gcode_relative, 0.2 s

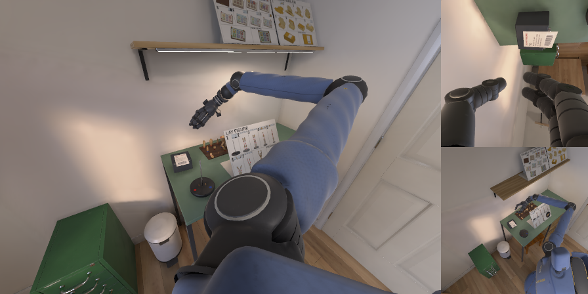R 487 -822 294, 70 31 -64, -50 85 -14, 28, tips 0 -26 177, 15 24 178, -15 25 178. Base. Head -72 32. Camera 78 -96 639, 27 -80 -54, -95 -31 0

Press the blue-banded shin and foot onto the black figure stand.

G91 G1 X0.0 Y-0.3 Z-5.5 A0.0 B0.0 C0.0 S28.3
